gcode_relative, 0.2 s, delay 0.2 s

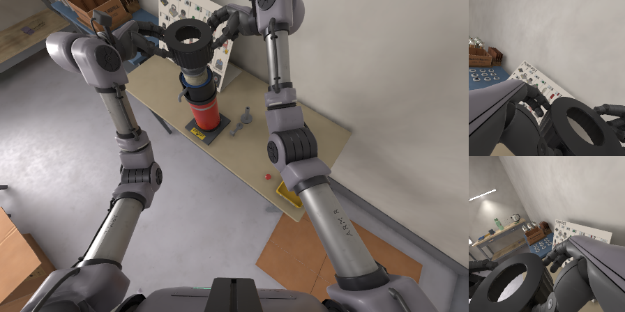R 727 79 466, -18 83 -53, 98 21 0, 61, tips 11 9 124, 24 87 125, 5 84 125, -11 41 63, -27 38 57. L 684 213 467, 33 -79 -52, -92 -38 -1, 62, tips 12 -8 124, 24 -87 125, 5 -83 125, -11 -40 64, -27 -38 58. Base. Camera 214 0 789, 35 1 -94, 2 -100 0

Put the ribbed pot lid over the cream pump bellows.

T1 G91 G1 X0.0 Y0.0 Z0.0 A0.0 B0.0 C0.0 S44.9
T1 M100 (thumb) 0.0 1.1 0.0
T1 M100 (index) 0.0 -1.0 0.1
T1 M100 (ring) 0.0 0.0 -3.1
T1 M100 (little) 0.2 0.1 -1.1
T2 G91 G1 X0.0 Y0.0 Z0.0 A0.0 B0.0 C0.0 S46.3
T2 M100 (thumb) -0.1 -3.2 0.6
T2 M100 (index) -0.5 1.2 0.1
T2 M100 (middle) 0.0 2.2 -0.5
T2 M100 (ring) 0.1 0.1 -1.0
T2 M100 (little) 0.0 0.0 -1.5
